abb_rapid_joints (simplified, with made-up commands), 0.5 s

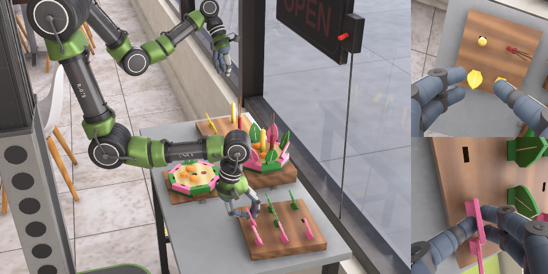R joints 18 5 91 -4 -109 -14, 515 -350 85, 44 -3 -90, 90 -6 44, 0, tips 0 -9 144, 12 8 146, -12 9 146. L joints 15 25 92 41 -107 102, 621 293 264, 10 5 -99, 22 -98 -2, 28, tips 0 23 146, 12 -22 147, -12 -22 147. Torso joints 767. Base. Camera 159 -1406 986, 19 85 -50, 97 -24 -4
T_ROB_R: MoveAbsJ [17.6,5.3,90.8,-3.5,-109.3,-14.3], v10, fine, tool0;
T_ROB_R: g_MoveTo 0.2;
T_ROB_R: Set_thumb [0.0,-9.2,144.4];
T_ROB_R: Set_index [11.5,7.8,146.2];
T_ROB_R: Set_middle [-11.5,8.5,145.9];
T_ROB_L: MoveAbsJ [14.7,25.3,91.9,41.1,-107.3,101.7], v10, fine, tool0;
T_ROB_L: g_MoveTo 27.7;
T_ROB_L: Set_thumb [0.0,22.9,145.7];
T_ROB_L: Set_index [11.5,-21.9,146.9];
T_ROB_L: Set_middle [-11.5,-21.9,146.9];
Set_torso [766.9];
Set_base [0.0,0.0,0.0];

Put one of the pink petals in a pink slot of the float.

T_ROB_R: MoveAbsJ [9.0,-5.3,110.2,0.2,-110.9,0.2], v200, fine, tool0;
T_ROB_R: Set_thumb [0.0,-0.6,140.3];
T_ROB_R: Set_index [11.5,0.3,142.9];
T_ROB_R: Set_middle [-11.5,1.4,143.0];
T_ROB_L: g_MoveTo 27.8;
T_ROB_L: Set_thumb [0.0,22.5,145.8];
T_ROB_L: Set_index [11.5,-22.2,146.4];
T_ROB_L: Set_middle [-11.5,-22.2,146.4];
Set_base [0.0,0.1,0.0];
